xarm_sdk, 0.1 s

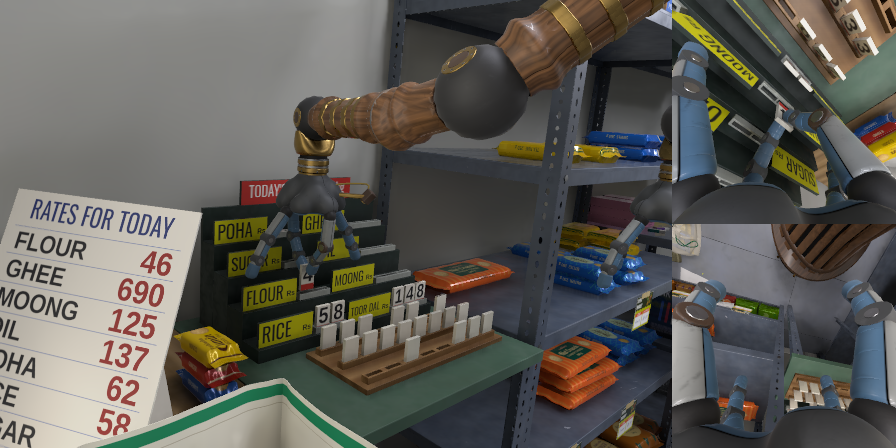R 399 79 181, 0 0 -100, 0 100 0, 195, tips 0 -110 179, 109 0 179, 0 109 179, -109 0 179. L 600 693 143, 0 0 -100, -86 -50 0, 3, tips 0 12 179, 128 0 171, 0 -11 180, -127 0 171. Base. Camera -397 847 436, 96 -20 -20, -19 -98 7
right.set_servo_cartesian([398.9, 78.9, 180.7, -179.9, -0.1, 180.0])
right.set_gripper_position(850)
right.move_thumb(0.0, -109.6, 178.9)
right.move_index(109.4, 0.0, 179.0)
right.move_middle(0.0, 109.4, 179.0)
right.move_ring(-109.4, 0.0, 179.0)
left.set_servo_cartesian([600.1, 692.9, 143.3, -179.8, -0.1, -59.8])
left.set_gripper_position(12)
left.move_thumb(0.0, 11.7, 179.2)
left.move_index(127.7, 0.0, 171.4)
left.move_middle(-0.1, -10.6, 179.6)
left.move_ring(-126.9, 0.0, 171.3)
base.move(0.0, 0.0, 0.0)

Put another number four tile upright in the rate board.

right.set_servo_cartesian([399.0, 78.9, 180.7, -179.9, 0.0, 180.0])
left.set_servo_cartesian([600.0, 692.2, 140.7, -179.9, -0.1, -59.8])
left.set_gripper_position(0)
left.move_thumb(0.0, 6.8, 176.7)
left.move_index(128.2, 0.0, 171.1)
left.move_middle(-0.1, -3.4, 175.9)
left.move_ring(-127.4, 0.0, 170.9)
